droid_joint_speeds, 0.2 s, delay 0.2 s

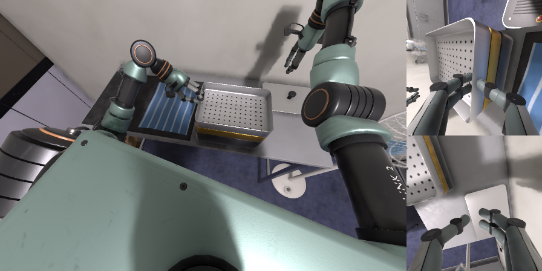R joints 78 -12 37 -3 -112 11, 691 -112 1036, 5 0 -100, 100 0 5, 15, tips 0 -16 144, 12 16 146, -12 16 146. L joints 17 34 121 80 -100 -40, 453 182 972, 14 -68 -72, -15 70 -69, 5, tips 0 13 143, 12 -9 147, -12 -9 147. Torso joints 652. Base. Camera 113 25 1393, 42 17 -89, 37 -93 0

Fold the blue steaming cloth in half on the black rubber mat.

[-0.01, 0.00, 0.00, 0.00, 0.00, 0.00, 0.89, 0.000, -0.024, 0.014, 0.000, 0.020, 0.010, 0.000, 0.018, 0.009, 0.45, -0.31, -0.17, -0.24, -0.36, 0.36, 0.78, 0.000, 0.000, 0.000, 0.000, 0.000, 0.000, 0.000, 0.000, 0.000, -0.001, 0.000, 0.000, 0.00]
